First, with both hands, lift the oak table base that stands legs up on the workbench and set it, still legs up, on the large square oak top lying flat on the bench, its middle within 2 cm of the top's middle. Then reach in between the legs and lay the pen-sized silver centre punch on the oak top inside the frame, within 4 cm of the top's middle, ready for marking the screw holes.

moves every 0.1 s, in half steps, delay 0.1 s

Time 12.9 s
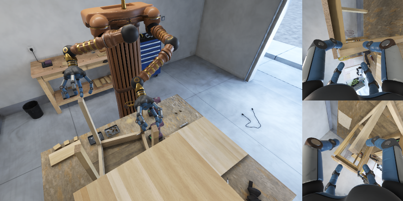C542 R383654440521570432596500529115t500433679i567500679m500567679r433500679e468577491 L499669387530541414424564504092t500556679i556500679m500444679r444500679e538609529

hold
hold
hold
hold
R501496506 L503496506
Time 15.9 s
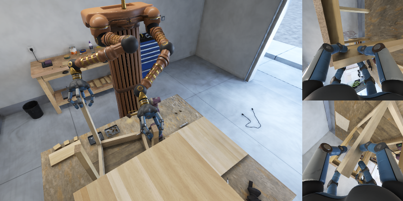C542 R384675435521570432596499529058t500464679i543500679m500541679r451500679e467591486 L503676376530540413424565504045t500534679i535500679m500469679r469500679e529617526

Rt500506500m500495500 Lt500478488i468499483m501531481r532501481
Rt500506500m500495500 Lt500469481i458499473m502540471r541501471
Rt500506500i501500501m500495500 Lt500471483i464495478m506535476r536506476
Rt500506500m500495500 Li472489482m511532478r531512479
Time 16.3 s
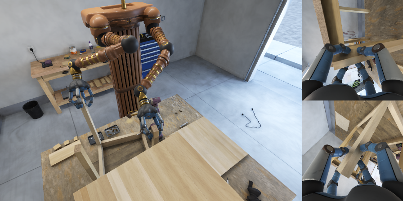C542 R385675435521570432596499529045t500471679i544500678m500536679r450500679e467591486 L503676375530540413424565504033t500531677i524507674m493478675r478492674e529618526

Rt500506500m500495500 Lt500473484i476486485r529516480
Rt500506500m500495500 Li476484485m513531479r530517480
Rt500501500m500494500 Li475483485m514531479r530518480
Rt500500499m500494500 Lt499472483i475482484r530520479
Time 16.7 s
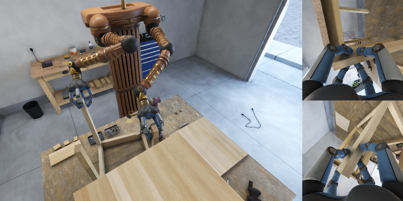C542 R384675435521570431596499529033t500477680i545500679m500530679r450500679e467591486 L503676375530540413424564504031t500530676i522509672m492479674r479491674e529618526

Rm500494500 Lt499472483i475481484m515531478r530521479
Rm500494500 Lt499472483i475480483m516531478r530523479
Rm500494500 Lt499472483i475478483r530524479
Rt500507497i490500497m500491495r510500497 Lt499472482i475477483m517531478r530525478
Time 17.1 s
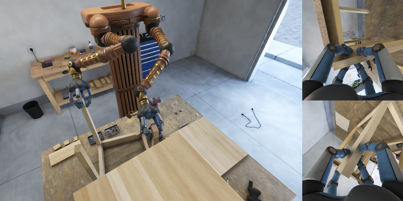C542 R385675435521570431596499529027t500477679i545500679m500523680r450500679e467591486 L503676375530540413424565504031t500530676i522509673m492479674r479492674e529618526

Rt500519490i473500489m500475484r528500490 Lt499472483i475476483m518531478r530527478
Rt500529481i459500478m500462471r541500480 Lt499472483i475475483r530528478
Rt500531479i454500475m500459468r542500479 Lt499472483i475474483m519531478r530529478
Rr540499481 Lt499472483i475472482m520531478
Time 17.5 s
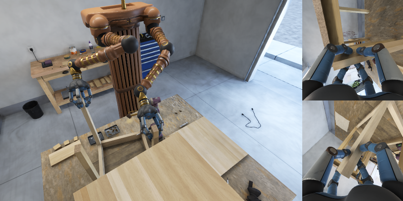C542 R385675435521570432596499529023t500479678i543500678m500521679r456500677e467591486 L503676375530540413424565504031t500530676i522509673m492479674r479492674e530618526

Rt500529480i457499476m501459468r538499481 Lt499472483
Ri457499477 Lt498472483i474471482m521531478
Ri458499477r537499482 Lt498472483m521532477
Lt498472483m522532477
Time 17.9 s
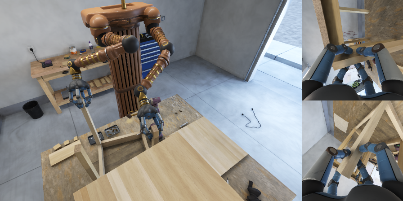C542 R384675435520572434596500529022t500479678i541500677m499521678r457500677e468591487 L503676375529540413424565504032t500530676i522509673m493479674r479492674e530618526

Lt498472483
Lt498472482i474471481m523532476
R501494508 L502490510t498472482m524532476r529529478
R502478514i459499478m502458467 L505474515t498472482
R501458520 L504452522t498472482m525532476
R493430519488498498500 L496426525t498471482
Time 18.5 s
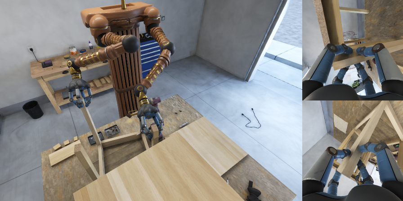C542 R384674436520573435596499529022t500479678i541500677m501521679r459500677e468590487 L503676376529540413424564504031t500530676i522509673m493479674r479492674e531617527

R476412514i458500477m498459468r537500479 L481406523498498498500t500474485i472491481m508532477r532508477
R442404505487496496500 L451404520500496498500
R413418490489494496500 L424420508500496498500
R395438475489494496500 L406440495500494498500t500474485i475489483m512531478r533509477
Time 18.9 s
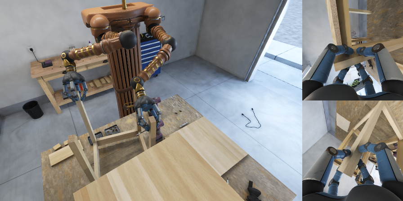C542 R377659436521573435595500531022t500480678i540500677m503522679r461501677e464583486 L498661379531540414423564503030t500530676i519511672m489481673r478491674e532608527

R395452464487494496500 L405450489499494496500
R403446463487494496500 L416444491499494496500
R418430471487494496500 L429430499498494498500
R438406482485494496500 L451410508498494498500i475489483m511530479
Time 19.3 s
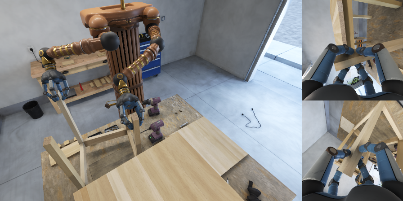C542 R354651427524574437594499535022t500479678i540500677m503521679r461501677e442580475 L476652374535541416423564499029t500529676i519511672m489481673r478492674e512606524

R458390489485494496500 L468394517497494496500
R479378497487494496500 L490380524497494496500
R499380504489494496500 L508380527500496498500
R524386510e503464518 L531388531502496498500
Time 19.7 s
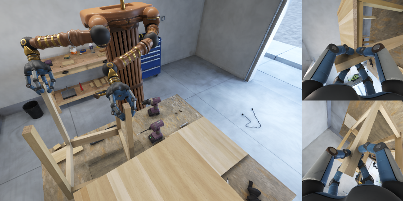C542 R346630422527573437592499539022t500479678i539499677m503521679r462502677e431571474 L471631375539540417423564495029t500530676i518511671m487481673r477492675e502599524

R545398515491496497500e526470524 L552400536501496496500
R566414522e544468533 L573414541
R582426529489496496500e557470539 L586428545502498498500
R591440536489496494500e566476544 L595442549502496498500
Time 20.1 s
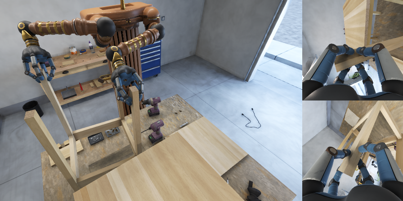C542 R356612424528573438591500541022t500479678i539499676m503521679r462501677e439563481 L483613381541540418424564493029t500529676i518511671m488481673r478492675e513586527

R594450542e570484547 L598454553
R592460544489496494500e575490551 L596462555500498498500
R592466544e578496554 L596468555
R593472546e581502560 L596474553
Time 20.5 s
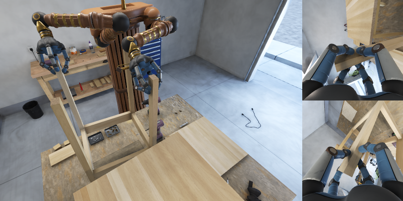C542 R378604431530573439590500544022t500479678i539499676m503521679r462502677e456561492 L505605391543540419424564491028t500529676i518511671m488481673r477492675e534577534

R595476547489498494500e582508566 L598480555502498498500
R597480547489496494500e582512570 L598482557
R597482549 L598484557502498498500e577508538
R597484549 L600486557e579524536
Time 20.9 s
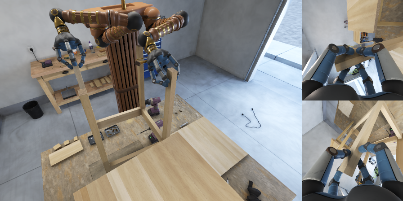C542 R398602439530573439589500545022t500479678i539499676m503521679r462501677e474563506 L526603401544540419424564491029t500529676i518511671m487481673r477492675e553571544

R597486549491498493500 L601490559500498498500
R597488549489496494500 L599490559
R595488547489496494500 L597488559502498498500
R593490548 L595492560502498498500
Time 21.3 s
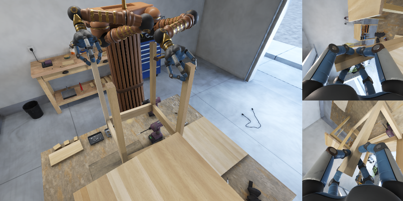C542 R420601448532573440589500546022t500479678i539499676m503521679r461501677e491570524 L549602411545540420424564489028t500529676i518512671m488481673r478492675e571573556

R591490546489496494500 L594492558500498498500
R592490542489496494500 L594492558500496498500
R591490538489496494500 L594492556501496496500e552526548
R591490534489494494500e533522616 L596492555501496496500e556546546
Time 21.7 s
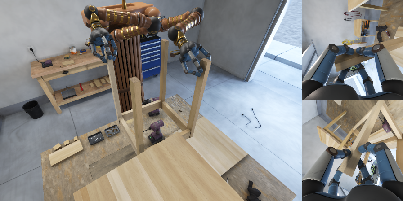C542 R441602456533573440588500548022t500479678i539499676m503521679r462501677e503580544 L570603423547540421424564487028t500529676i518512671m488481673r477492675e584572570

R592490528491494493500e516484637 L598494553502496498500
R589488524491494493500e511496618 L596490553502494498500
R586486518491492491500e513524581 L591488552503492495500
R584484507491490493500e513536553 L591488548503492495500
